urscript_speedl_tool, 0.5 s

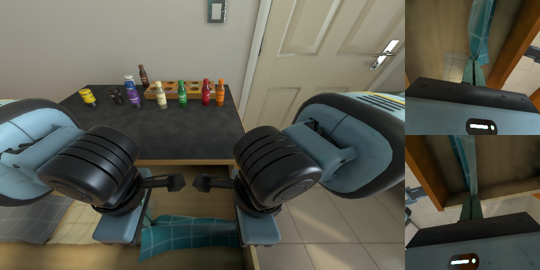R 82 341 93, 1 100 -2, 0 2 100, 2. L -127 342 96, -1 100 -1, 0 -1 -100, 3. Base. Head 0 42. Camera 1187, 0 67 74, 100 0 0

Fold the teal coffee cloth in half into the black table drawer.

speedl(in_tool([0.001, 0.069, 0.064, 0.00, 0.00, 0.00]), a=5) # right
rq_move(254) # right
speedl(in_tool([-0.001, -0.069, 0.065, 0.00, 0.00, 0.00]), a=5) # left
rq_move(255) # left
set_base([0.000, 0.000, 0.000])
set_head([0.00, 0.00])
